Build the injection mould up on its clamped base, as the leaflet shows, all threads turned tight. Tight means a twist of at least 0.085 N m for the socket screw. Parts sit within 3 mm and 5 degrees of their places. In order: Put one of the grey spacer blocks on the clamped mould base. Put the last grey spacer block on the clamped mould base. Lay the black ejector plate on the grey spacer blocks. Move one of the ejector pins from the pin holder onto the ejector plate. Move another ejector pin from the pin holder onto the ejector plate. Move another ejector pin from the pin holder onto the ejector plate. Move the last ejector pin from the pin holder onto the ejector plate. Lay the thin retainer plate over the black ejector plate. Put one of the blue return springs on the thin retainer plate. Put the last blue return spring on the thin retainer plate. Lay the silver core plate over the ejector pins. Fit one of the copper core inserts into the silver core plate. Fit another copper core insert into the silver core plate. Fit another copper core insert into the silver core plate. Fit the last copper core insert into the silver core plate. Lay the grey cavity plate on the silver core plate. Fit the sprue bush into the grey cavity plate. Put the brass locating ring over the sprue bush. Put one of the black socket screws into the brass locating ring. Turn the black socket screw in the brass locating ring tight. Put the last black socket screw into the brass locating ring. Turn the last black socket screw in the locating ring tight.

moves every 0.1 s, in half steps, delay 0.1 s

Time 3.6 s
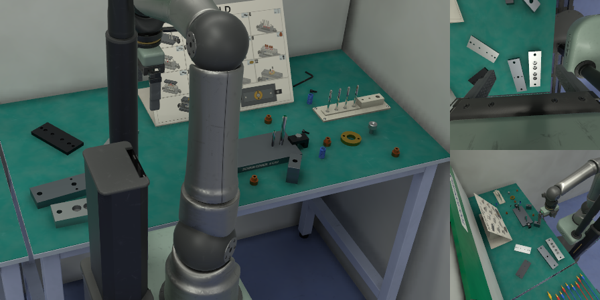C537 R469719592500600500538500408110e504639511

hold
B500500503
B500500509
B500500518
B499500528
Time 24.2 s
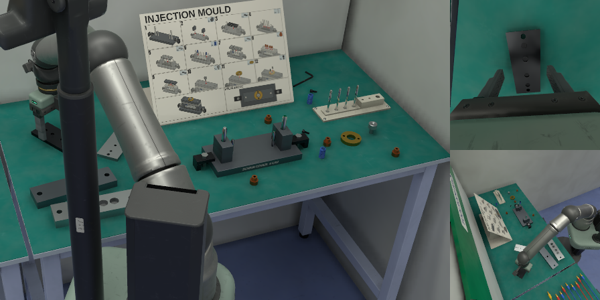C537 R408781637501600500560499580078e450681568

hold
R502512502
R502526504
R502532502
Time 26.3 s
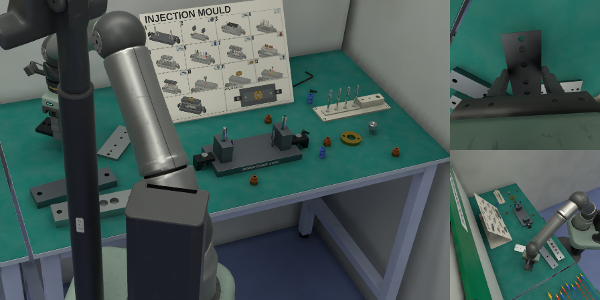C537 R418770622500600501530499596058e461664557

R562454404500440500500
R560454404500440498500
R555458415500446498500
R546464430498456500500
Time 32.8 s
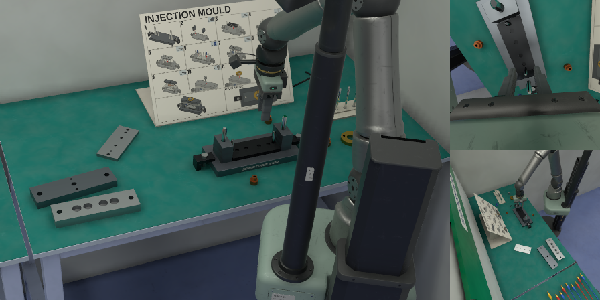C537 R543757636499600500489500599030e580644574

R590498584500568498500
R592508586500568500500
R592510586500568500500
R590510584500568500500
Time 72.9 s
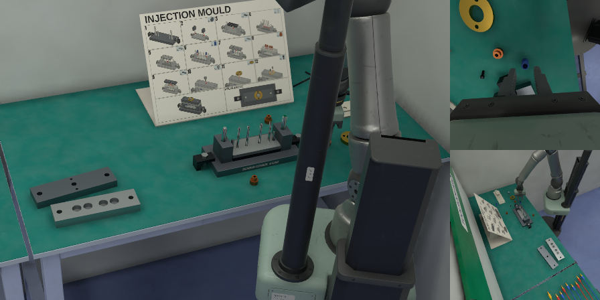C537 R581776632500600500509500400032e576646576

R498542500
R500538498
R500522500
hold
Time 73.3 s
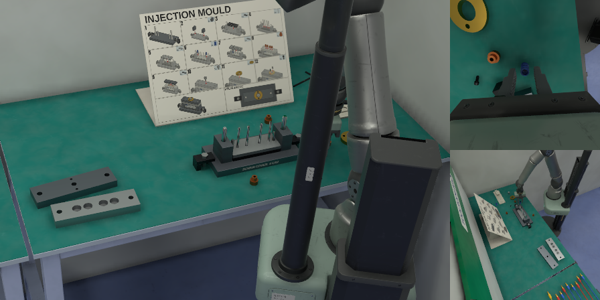C537 R581784632500600500509500400032e574649583

R500500500
hold
R500500500500500500468
hold
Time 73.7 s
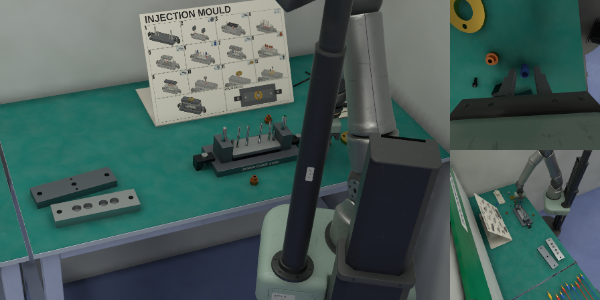C537 R581785632500600500509500400032e574650584

hold
hold
R500496500
R500474500
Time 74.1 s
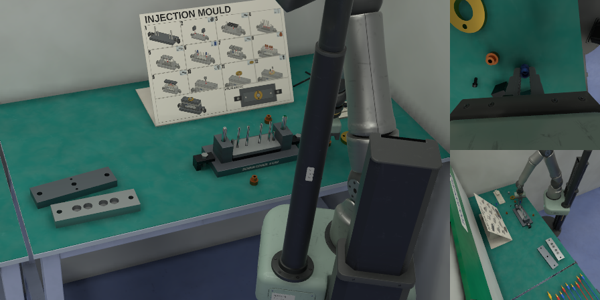C537 R581785632500600500509500400015e574650584

R498450500
R496426500500498500500
R490412501500494500500
R474410502500490500500
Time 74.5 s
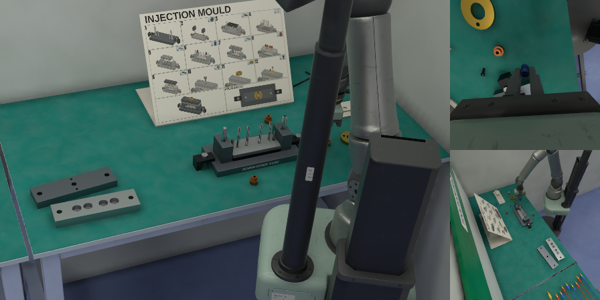C537 R580772632500600500510500400015e576646575

R454418506498486500500
R436434508498484500500
R422446507500482500500
R412462508500480500500
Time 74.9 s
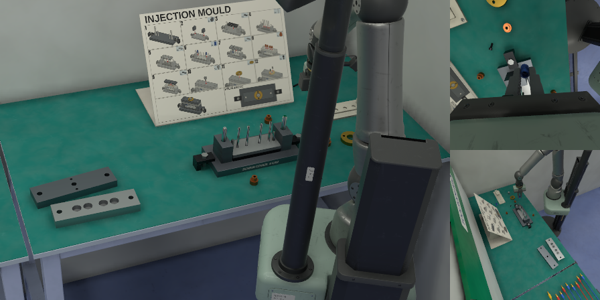C537 R569755633500600500520500402015e580641563

R410480508500480500500
R420518507500482500500
R438550505500484500500
R464564505500490500500
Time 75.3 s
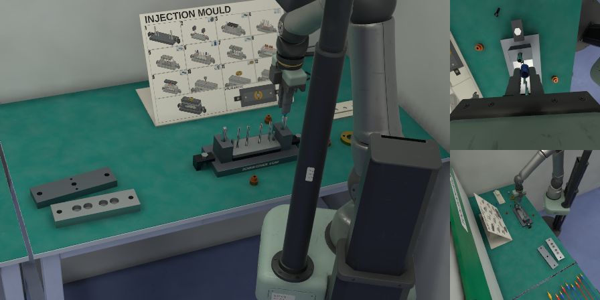C537 R551755635501600500534500406015e575642564

R488558503500494502500
R500534500e481510516
R500512500
hold
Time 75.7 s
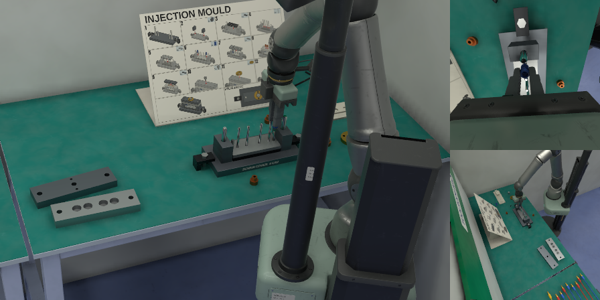C537 R548765635500600500538500408015e568646571

hold
R502506500
R502514500502500498500
R500518500
R500522498500500500500
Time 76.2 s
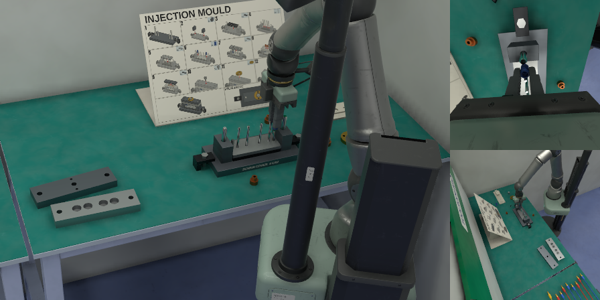C537 R549766635500600500538500408015e567646571

R500528500
R500532502
R500530500
R500522500
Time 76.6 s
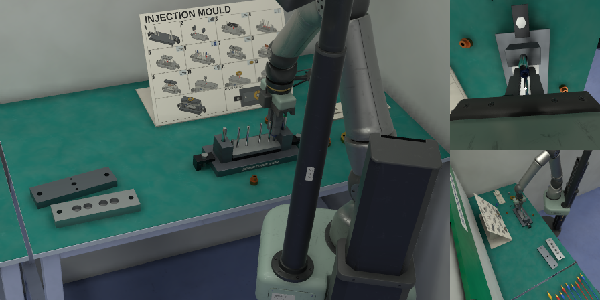C537 R548772635501600500538500408015e565648575

R500512498
hold
hold
R500500500500500500510
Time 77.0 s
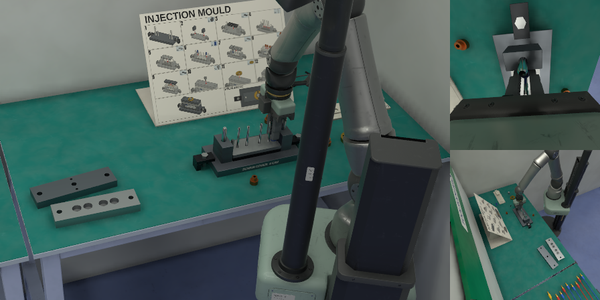C537 R548775635500600500538500408015e564649576

hold
hold
hold
R500486500
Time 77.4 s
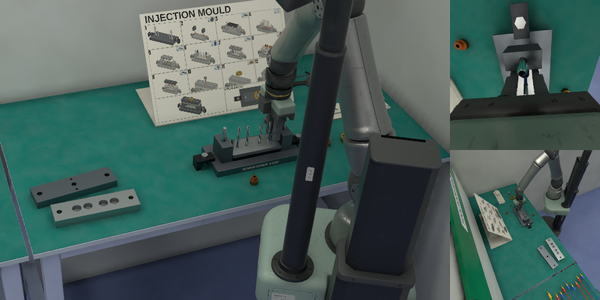C537 R548775635500600500538500408025e564649576

R500460500
R500432502
R503412506
R514418525500502500507
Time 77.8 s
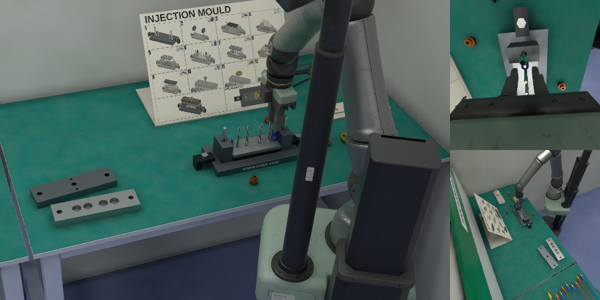C537 R548764635500600501538500408025e567646572

R529442552
R539476575498502500500
R545508582498504500500
R546528584
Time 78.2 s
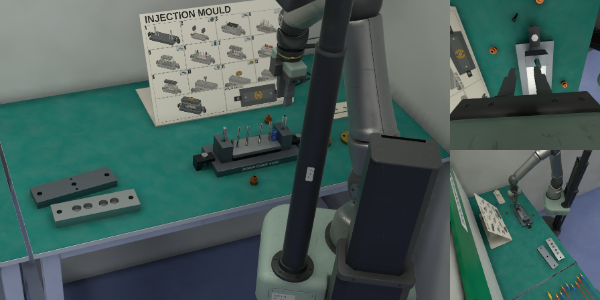C537 R555754647500600500537500407032e571645572

R546536584502502500500
R546538584502502500500
R545538582
R545538582500502500500
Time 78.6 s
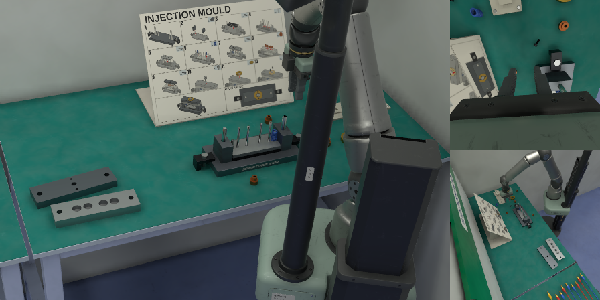C537 R565762666500600500535500406032e568653588

R545538582500504500500
R546538584
R543538583502502500500
R541534575502502500500
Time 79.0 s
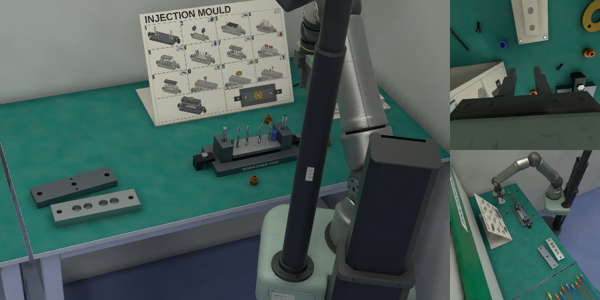C537 R575770684500600499533499406032e570665604

R534530563500502500500
R522520542
R510508517
hold
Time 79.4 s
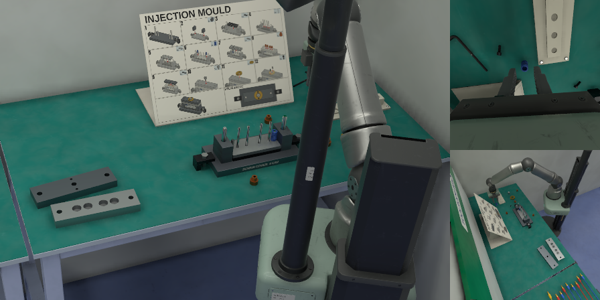C537 R581776696500600499532499405032e573677615

hold
hold
R498516500502502500500
R498534502
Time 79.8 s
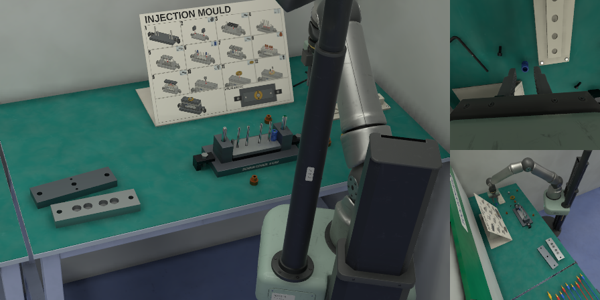C537 R581776696500600500532500405032e573677616

R500544500
R502540500
R500524500
hold
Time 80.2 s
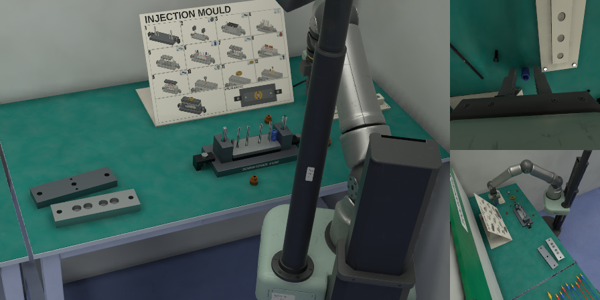C537 R581785696500600500531500405032e573680618

hold
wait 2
R500500498500500500468
hold
R500500500
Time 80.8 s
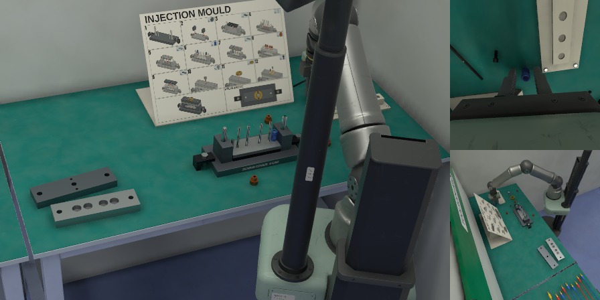C537 R581785696500600500531500405026e573681618

hold
R500484500
R500456498
R486436483
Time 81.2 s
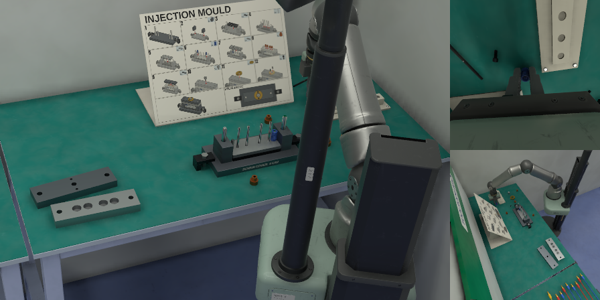C537 R581784696500600500531500405015e573680618

R464436455500498500500
R444444435
R437454425500498500500
R437460421
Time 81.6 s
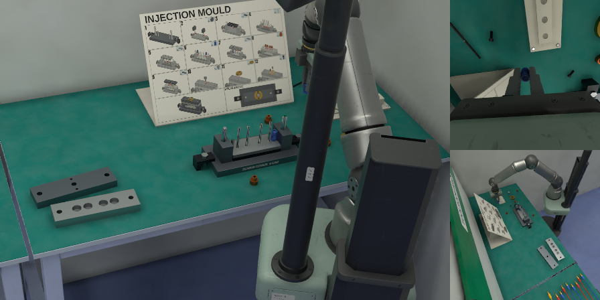C537 R574770688500600501532501405015e570669608

R437462421500498500500
R435462421498498500500
R435462421498498500500
R435462421
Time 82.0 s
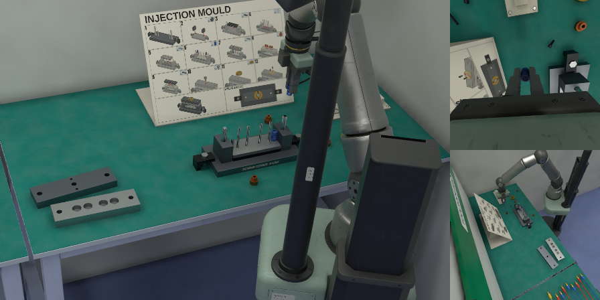C537 R560762670500600501533501406015e566657592

R435462421498498500500
R435462423
R435462421500498500500
R435462421500498500500
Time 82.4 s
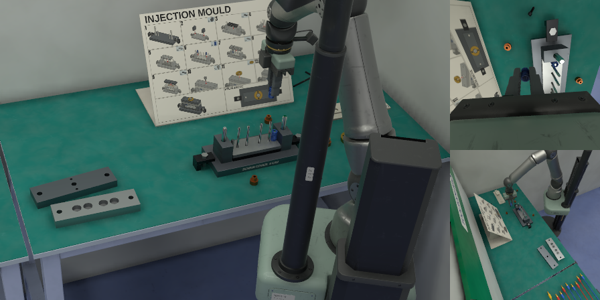C537 R546753653500600501534500406015e565649577

R437464421498498500500
R435474421498498500500
R433488420500498500500
R444522431500498500500
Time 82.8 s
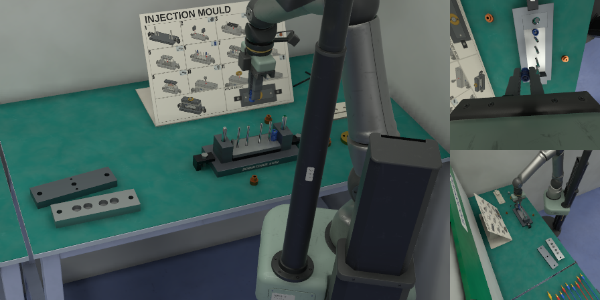C537 R532746636500600501536500407015e568644565

R464566457e468510501
R482588479498498500500
R493582493
R500556498
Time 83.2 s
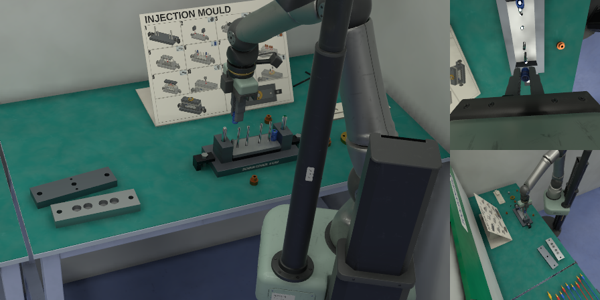C537 R523757625501600500537500407015e563645564

R500524500
R500504500
hold
hold
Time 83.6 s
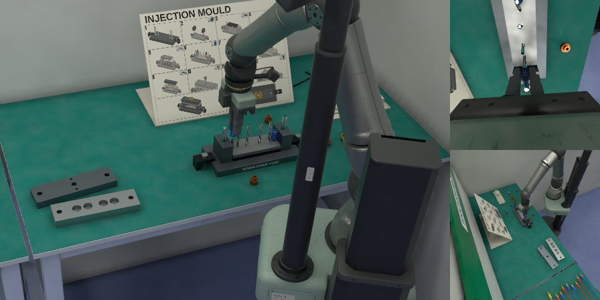C537 R523765625500600500537500407015e559647566

R500506500
R500514500
R500520500
R500522500
R500528500
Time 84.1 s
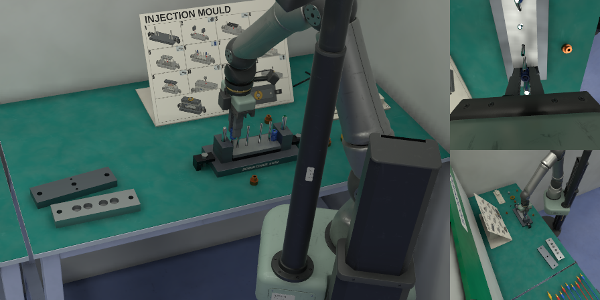C537 R523767625500600500537500407015e558648568

R500532500
R500530500
R500522500
R500512500
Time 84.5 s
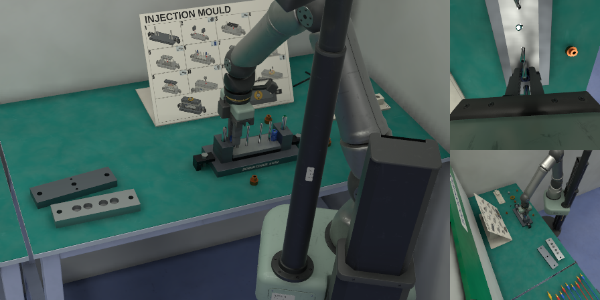C537 R523774625500600500537500407015e555650570

hold
hold
R502502500500500500510
hold
hold
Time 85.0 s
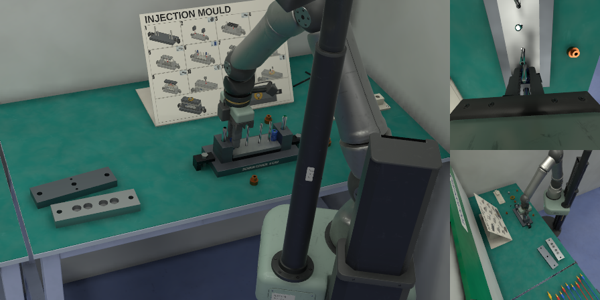C537 R523775625500600500538500407020e554651571

hold
R500482500
R500450500
R494420497500490500500
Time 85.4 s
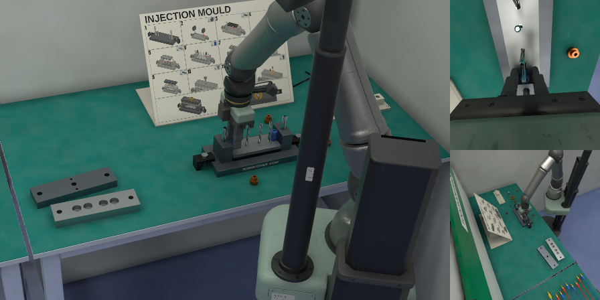C537 R523774625500600500537500407025e555650570

R483400489500470500500
R468412479500452500540
R453448468500440500540
R442484461500434500540
